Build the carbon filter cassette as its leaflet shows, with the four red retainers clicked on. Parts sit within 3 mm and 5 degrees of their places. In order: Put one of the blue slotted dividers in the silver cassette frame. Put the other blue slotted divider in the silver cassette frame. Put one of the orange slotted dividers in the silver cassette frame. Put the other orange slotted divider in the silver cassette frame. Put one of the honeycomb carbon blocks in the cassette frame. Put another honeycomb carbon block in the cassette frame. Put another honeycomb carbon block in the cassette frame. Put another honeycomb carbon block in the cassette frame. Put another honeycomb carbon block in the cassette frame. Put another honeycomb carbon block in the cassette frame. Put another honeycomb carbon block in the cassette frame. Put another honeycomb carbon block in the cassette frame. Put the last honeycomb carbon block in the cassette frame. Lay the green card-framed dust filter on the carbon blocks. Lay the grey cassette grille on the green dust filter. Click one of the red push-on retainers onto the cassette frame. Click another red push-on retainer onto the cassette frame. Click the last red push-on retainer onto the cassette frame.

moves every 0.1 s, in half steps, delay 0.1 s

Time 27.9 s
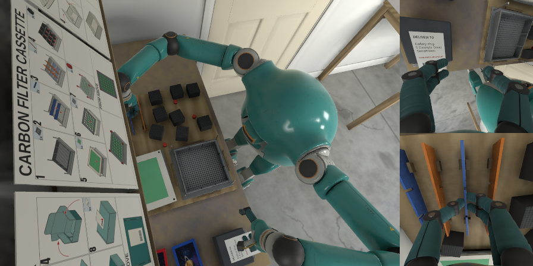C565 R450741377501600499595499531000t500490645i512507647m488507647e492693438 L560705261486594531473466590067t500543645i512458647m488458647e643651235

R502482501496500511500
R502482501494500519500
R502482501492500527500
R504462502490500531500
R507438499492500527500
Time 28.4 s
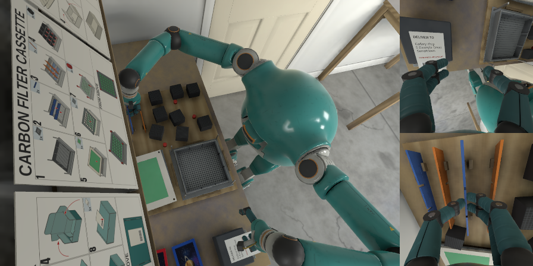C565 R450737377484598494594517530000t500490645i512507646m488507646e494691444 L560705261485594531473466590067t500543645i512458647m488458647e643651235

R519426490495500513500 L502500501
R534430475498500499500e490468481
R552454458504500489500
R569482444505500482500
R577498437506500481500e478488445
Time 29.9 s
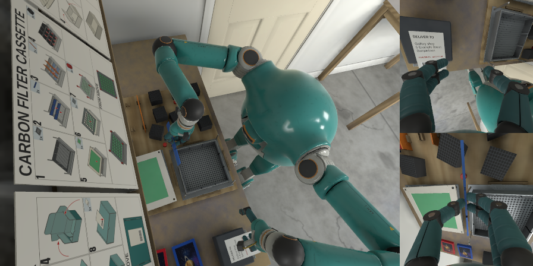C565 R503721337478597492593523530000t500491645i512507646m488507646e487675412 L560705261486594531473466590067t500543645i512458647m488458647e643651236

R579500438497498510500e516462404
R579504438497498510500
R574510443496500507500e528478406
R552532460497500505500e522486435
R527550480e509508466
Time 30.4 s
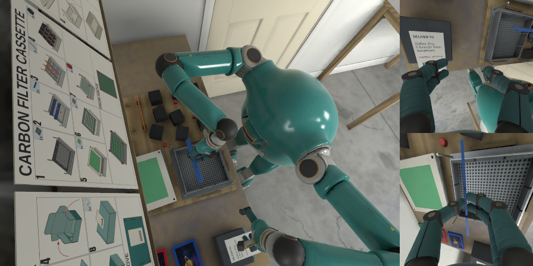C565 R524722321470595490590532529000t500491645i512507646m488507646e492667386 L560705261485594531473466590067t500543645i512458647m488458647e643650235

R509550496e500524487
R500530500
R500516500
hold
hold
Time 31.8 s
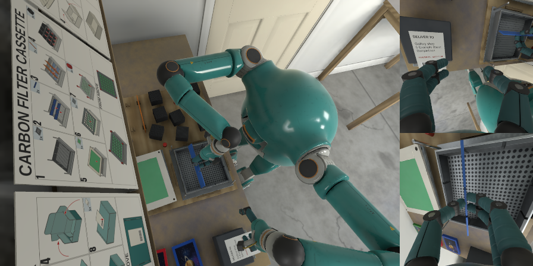C565 R527732320466593489589536529000t500491645i512507646m488507646e494670380 L560705261485594531473466590067t500543645i512458647m488458647e643650236

R502506501499500502500
R502506501
R502504501501500498500
R500502500503500490500
R496500498506500481500
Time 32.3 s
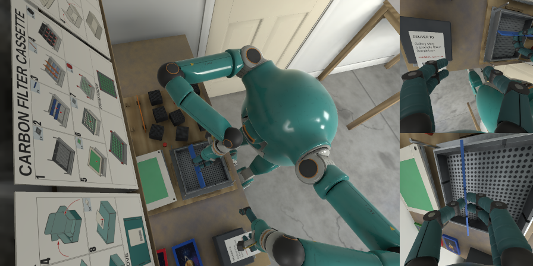C565 R527733320465593488588537529000t500491645i512507646m488507646e494671379 L560705261485594531473466590067t500543645i512458647m488458647e643650236

R493498496507500474500
R491500495507502474500
R490502497507502474500
R490502497507500474500
R490504497507500474500
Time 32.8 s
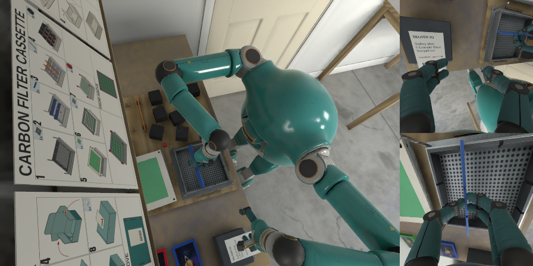C565 R526733319485599495594516530000t500491645i512507646m488507646e492674384 L560705261485594531473466590067t500543645i512458647m488458647e643650236

R491506495508500477500
R493508496506500481500
R496508498
R497508501501500494500
R498510499
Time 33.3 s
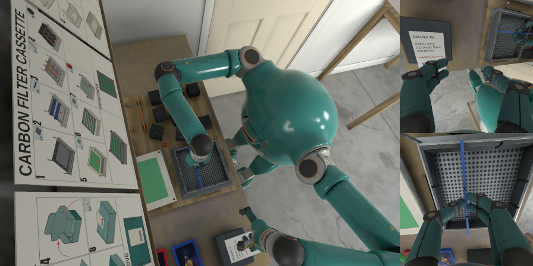C565 R524735319504600500595496530000t500491645i512507646m488507646e491678387 L560705261485594531473466590067t500543645i512458647m488458647e643650236

R498510499502500496500
R500510500
R500510500
R500510500
R500508500
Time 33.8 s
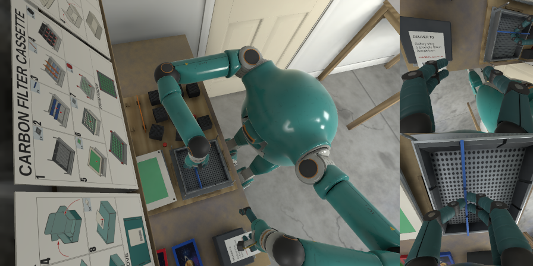C565 R524738319506600502595493530000t500491645i512507646m488507646e491680387 L560705261485594531473466590067t500543645i512458647m488458647e643650236

R500508500
R500508500
hold
hold
hold
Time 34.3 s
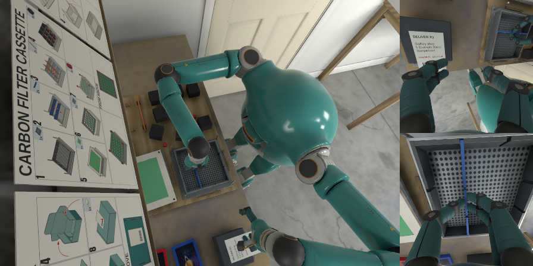C565 R524740318506600502595493530001t500490645i512508647m488508647e491682387 L560705261485594531473466590067t500543645i512458647m488458647e643650236

Rt500505498i500496498m500496498
Rt500501500i500499500m500499500
Rt500498500i500501500m500501500
Rt500497500i500503500m500503500
Rt500496500i500504500m500504500
Rt500492500i500509500m500509500
Rt500491500i500511500m500511500
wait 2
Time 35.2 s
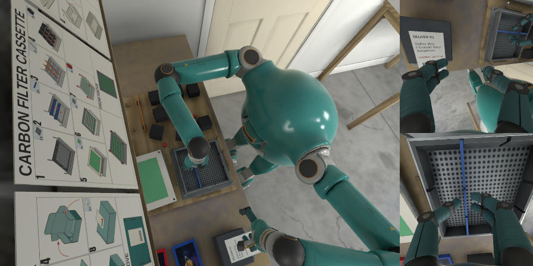C565 R524740319506600502595493530020t500480645i512517647m488517647e491681387 L560705261485594531473466590067t500543645i512458647m488458647e643650236

hold
R500490500
R500470500
R498446499
R493426501
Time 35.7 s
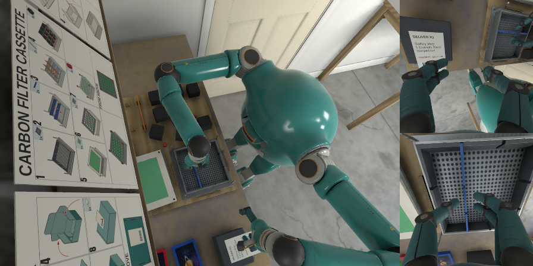C565 R524735319506600502595493531025t500478645i512521647m488521647e491680387 L560705261486594531473466590067t500543645i512458647m488458647e643650236

R472432514499500502500
R440460531498500504500
R420486543497500505500
R411500547499500506500
R410504549499500506500
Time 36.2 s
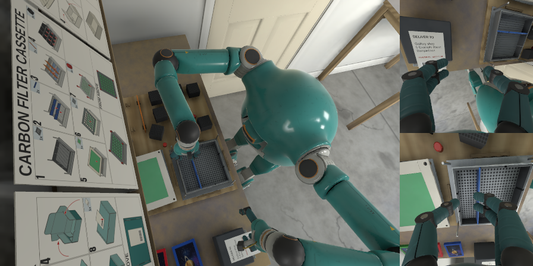C565 R510724325503600500595497531025t500478645i512521647m488521647e489673396 L560705261485594531473466590067t500543645i512458647m488458647e643650236

R411506547498500508500
R411506547498500508500
R411504547498500508500e501494557
R411504547498500508500
R411506547497500510500 L500500500
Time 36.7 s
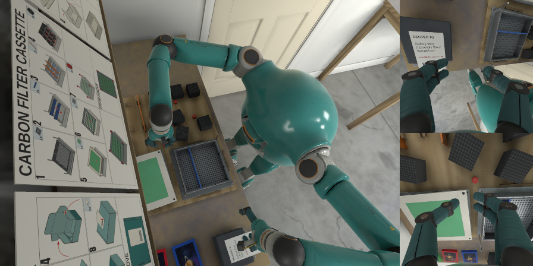C565 R485725338497600497595504531025t500478645i512521647m488521647e487673413 L560705261485594531473466590067t500543645i512458647m488458647e643650236

R412506548496500516500
R415506547493500526500
R415506547492500532500
R415506547491500534500
R415506547489500533500
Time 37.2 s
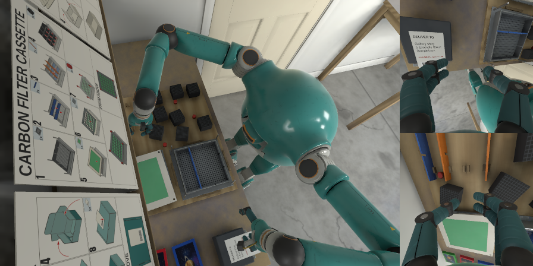C565 R461727350476597491592525530025t500478645i512521647m488521647e489674427 L560705261485594531473466590067t500543645i512458647m488458647e643650236

R414506549490500531500
R415504547492500527500
R412506548493500521500
R414514544
R421526541502500496500e497510496
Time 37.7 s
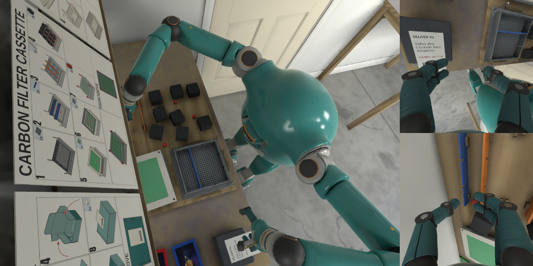C565 R436729363454588484584548526025t500478645i512521647m488521647e493676441 L560705261485594531473466590067t500543645i512458647m488458647e643650236

R439528528506500485500e489506474
R466518513507500474500
R486508504509500471500
R495506502508500473500
R497502501507500479500
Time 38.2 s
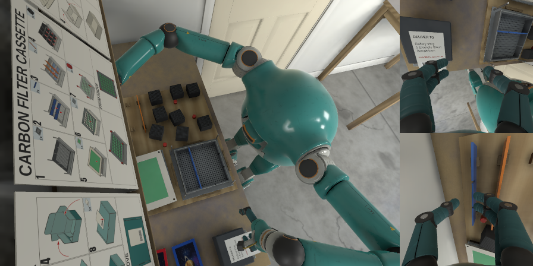C565 R426735368473596489591529529025t500478645i512521647m488521647e490678433 L560705261485594531473466590067t500543645i512458647m488458647e643650236

R498498499505500487500
R497494496501500494500
hold
hold
hold
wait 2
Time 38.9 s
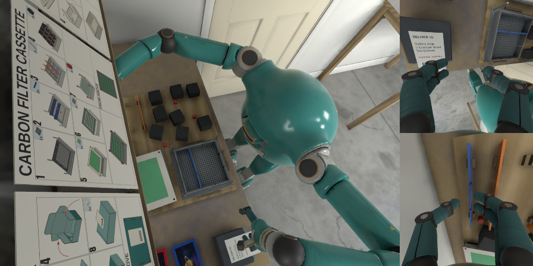C565 R426736368482598492593519530025t500478645i512521647m488521647e489679427 L560705261485594531473466590067t500543645i512458647m488458647e643650236

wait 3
Re498516499
R498490495e497530496
Re499532497
Re498530495
Re498534492
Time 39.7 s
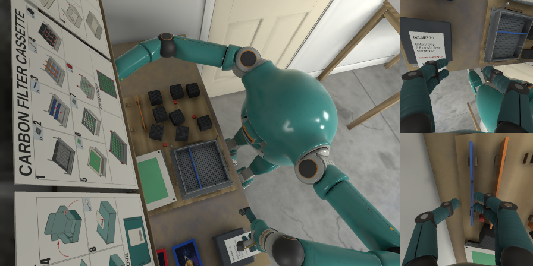C565 R425735367482598492593520530025t500478645i512521647m488521647e488684426 L560705261486594531473466590067t500543645i512458647m488458647e643650236

R501498498e498536487
Re500532488
hold
hold
hold
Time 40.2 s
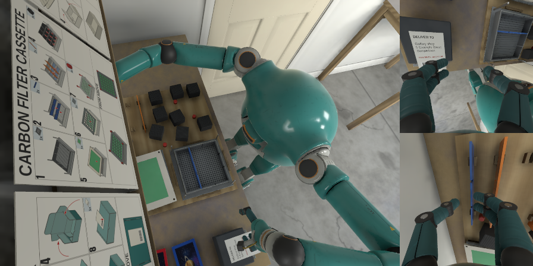C565 R425735368482598492593520530025t500478645i512521647m488521647e488691424 L560705261486594531473466590067t500543645i512458647m488458647e643650236

R501504503503500499500t500503500i500496500m500496500
R500508504502500496500t500504500i500495500m500495500
R500512504503500490500t500504500i500495500m500495500
R499516506507500483500t500504500i500495500m500495500
R500516509508500481500t500504500i500495500m500495500
R500516509505502482500t500504501i500495500m500495500
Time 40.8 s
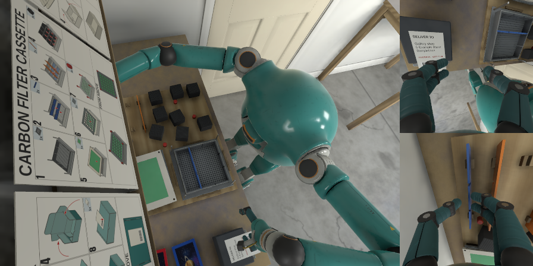C565 R426738369489599495594512530016t500483645i512515647m488515647e488691420 L560705261486594531473466590067t500543645i512458647m488458647e643650236

R501512507504502489500t500504501i500495500m500495500
R500506504503500495500t500505500i500495500m500495500
R499502502502500496500t500506500i500495500m500494500
Rt500506500i500494500m500494500
Rt500501499i500499499m500499499
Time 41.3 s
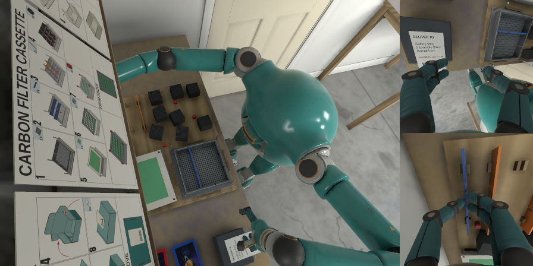C565 R426740370499600498595501530002t500490646i512508647m488508647e487690414 L560705261486594531473466590067t500543645i512458647m488458647e643650236

R500500500499500502500t500504497i500496498m500496498
R500492500499500506500t500509495i500494496m500493496
R501484503496500511500t500511494i500492496m500492496
R504484502493500521500t500507497i500495498m500495498
R504490502491500529500t500505498i500496498m500496498
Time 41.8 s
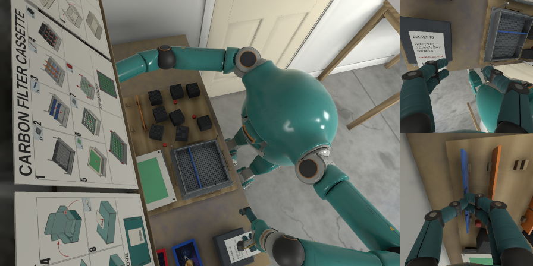C565 R426739370495600497595506530000t500495643i512504645m488504645e487690418 L560705261486594531473466590067t500543645i512458647m488458647e643650236

R504494500492498532500t500505498i500495498m500495498
R504494500491498534500
R504494500488500534500
R506490501488500534500
R506474501489498533500t500503499i500498499m500498499
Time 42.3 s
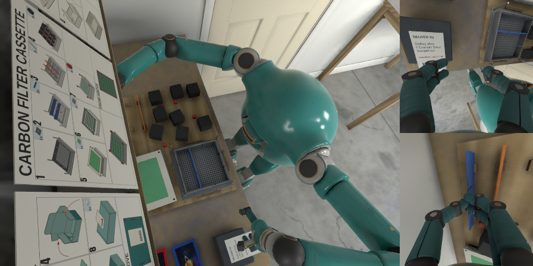C565 R426736371465593489589537528000t500496643i512503645m488503645e491693436 L560705261485594531473466590067t500543645i512458647m488458647e643650236

R507456499490498531500t500498501i500501501m500501501
R522438494491500525500
R542430486496500516500
R566452475500500500500
R584482464504500484500t500504499i500497499m500497499
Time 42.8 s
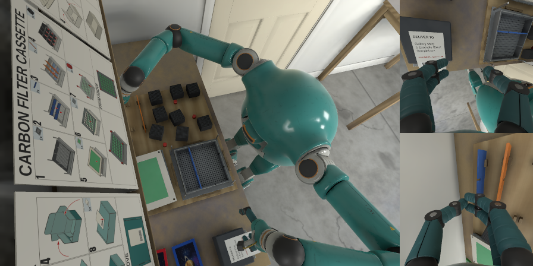C565 R431723369443580482576560524000t500494644i512505646m488504646e495690447 L560705261485594531473466590067t500543645i512458647m488458647e643650236

R593498459507500479500t500508496i500494497m500494497
R595502459508500477500t500505498i500496498m500496498
R597502460506500476500t500499500i500500501m500499500
R595500459506500476500t500499501i500500501m500500501
R594500458508500477500e483478452
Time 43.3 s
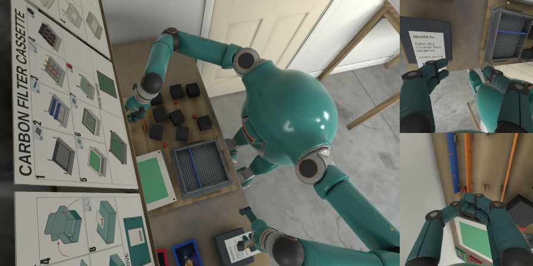C565 R456720359457589486585545527000t500495644i512504645m488503645e492690439 L560705261486594531473466590067t500543645i512458647m488458647e643650236

R595500459508500477500e485452456
R594498460505500478500t500501500m500499499e489450458
R595500459505500478500i500499499e490454451
R597502460e491466450
R597500460t500502500e493470446
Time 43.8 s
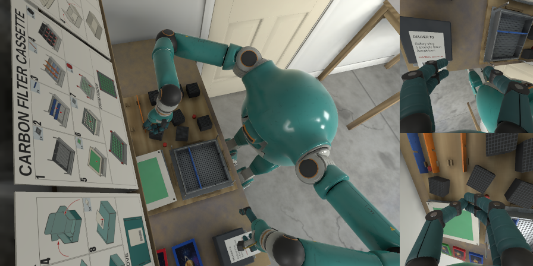C565 R483720348476597492592526530000t500494645i512504646m488504646e488680426 L560705261486594531473466590067t500543645i512458647m488458647e643651236

R596500461499500502500e495470443
R597500460497500505500e498474428
R597500460496500507500m500498500e505462421
R597500460498500508500t500501499e509462409
R597500460498500508500e520448401
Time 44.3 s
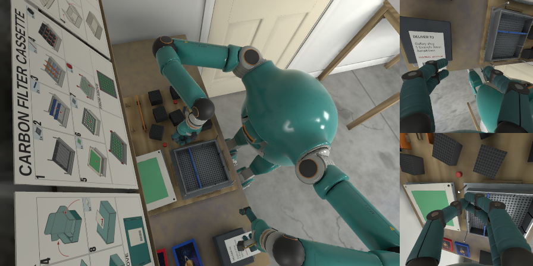C565 R509720338473596491591528530000t500495645i512504646m488504646e488671408 L560705261486594531473466590067t500543645i512458647m488458647e643650236

R597502460498500508500i500498500m500498499e528456394
R598500458495500509500e540450392
R593514464496500507500e547462396
R564532474497500505500e536490422
R534552487e517520452
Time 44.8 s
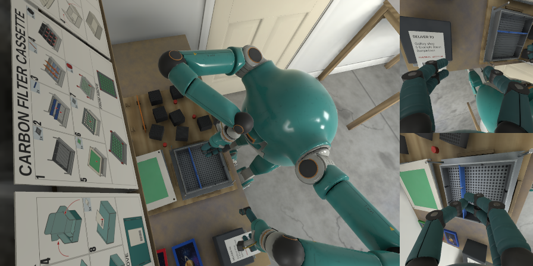C565 R536721328465593489588537529000t500495645i512504646m488504646e497659380 L560705261486594531473466590067t500543645i512458647m488458647e643651236

R511548497e503528479
R502534501
hold
R500504500
hold
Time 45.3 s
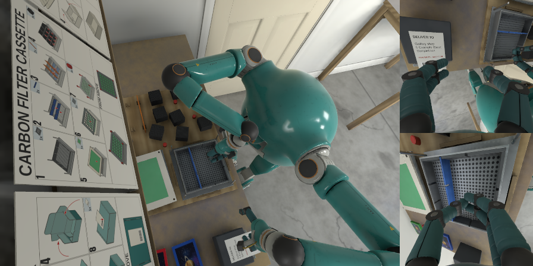C565 R540731326464593489588537529000t500495645i512504646m488504646e499664373 L560705261486594531473466590067t500543645i512458647m488458647e643651236

R500500500
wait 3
R498480499t500500499i500500499m500500499
R490462501t500493500i500507500m500507500
R461464513t500486501i500515500m500515500
R432478524t500485502i500516501m500516501
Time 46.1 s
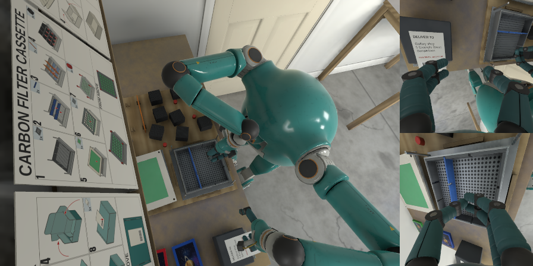C565 R540728326464593488588537529000t500494644i512504646m488504646e498661374 L560705261485594531473466590067t500543645i512458647m488458647e643650236

R413492535501500498500t500490501
R408500539t500495500
R406504538501500498500
R405504537
R405500537e494502595
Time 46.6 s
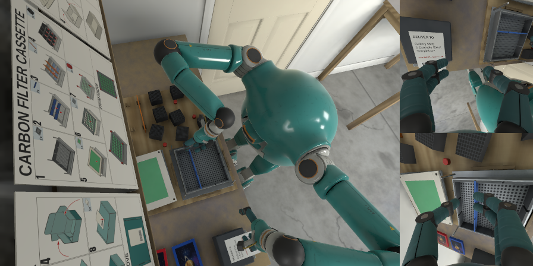C565 R517725334466593488589536529025t500478645i512521647m488520647e490663400 L560705261485594531473466590067t500543645i512458647m488458647e643650236

R405496537498500499500
R406498538499500497500
R406504538
R407510536
R406512535500500500500
